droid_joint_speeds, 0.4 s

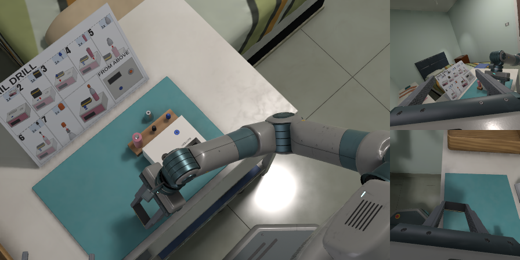R joints 39 1 -59 104 -139 91 -4, 486 195 94, 10 48 -87, 98 -20 0, 60. L joints 3 33 47 122 105 -81 135, 490 414 388, 70 -71 -7, -70 -68 -21, 128. Torso joints 721. Camera 178 327 1721, 22 -23 -95, -72 -70 1

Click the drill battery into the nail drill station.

[0.13, 0.11, -0.05, 0.36, -0.17, 0.26, 0.85, 0.61, 0.00, 0.00, 0.00, 0.00, 0.00, 0.00, 0.00, 0.00, -0.001]
